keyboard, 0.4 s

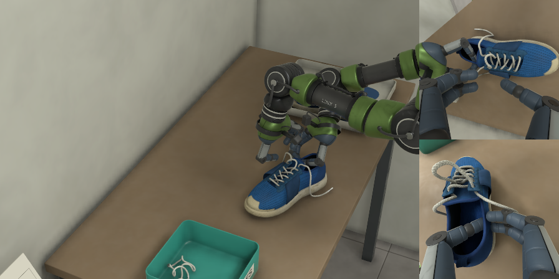R 223 1158 1476, -59 74 -33, -50 -1 87, 0, tips 0 -11 128, 12 4 128, -12 8 131. L 177 1077 1420, 28 91 30, -73 40 -56, 34, tips 0 26 129, 12 -25 131, -12 -25 131. Base. Camera 1213, -1 59 81, 100 1 0

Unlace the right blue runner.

R> x1 L> a3 w4 e1 l1
